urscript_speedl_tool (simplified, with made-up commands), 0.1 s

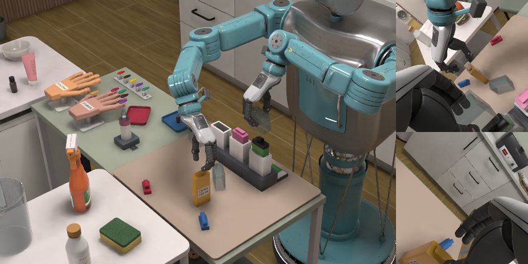R -24 1120 1458, -13 99 -9, 55 -1 -83, 37, tips 15 21 125, 21 73 125, 4 73 126. L 140 1039 1549, 13 99 2, 80 -12 59, 26, tips 15 -26 124, 21 -67 125, 4 -67 125. Base. Camera 1279, -2 57 82, 100 3 0

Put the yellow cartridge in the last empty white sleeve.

right: speedl(in_tool([-0.001, -0.004, 0.028, -0.02, 0.00, -0.04]), a=5)
right: rq_move(157)
right: set_thumb([0.000, 0.000, 0.000])
right: set_index([0.000, 0.000, 0.000])
right: set_middle([0.000, 0.000, 0.000])
left: speedl(in_tool([0.002, -0.005, 0.047, -0.02, -0.01, -0.07]), a=5)
left: rq_move(225)
left: set_thumb([0.000, 0.000, 0.000])
left: set_index([0.000, 0.000, 0.000])
left: set_middle([0.000, 0.000, 0.000])
set_base([0.000, 0.000, 0.00])
